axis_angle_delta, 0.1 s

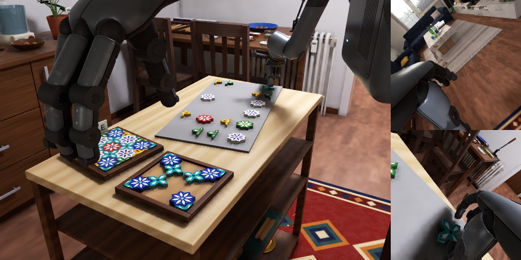R 256 -723 808, 0 -1 -100, -1 -100 1, 26, tips 17 17 108, 27 75 109, 6 44 75, -13 40 67. L 429 442 1162, 0 1 -100, -49 -87 0, 96, tips 17 13 122, 29 -106 123, 6 -107 125, -18 -107 121. Base. Camera 315 716 1285, 16 -89 -44, -99 -17 -1

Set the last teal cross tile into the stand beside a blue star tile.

right position: 0.0 0.0 -0.3; rotation: 0.21 -0.17 -0.96 0.2; gripper: 2.0; thumb: 0.0 0.6 -0.1; index: 0.0 -0.5 0.0; middle: 0.0 0.0 0.0; ring: 0.0 0.0 0.0
left position: 0.0 0.0 0.0
base: 0.0 0.0 0.0
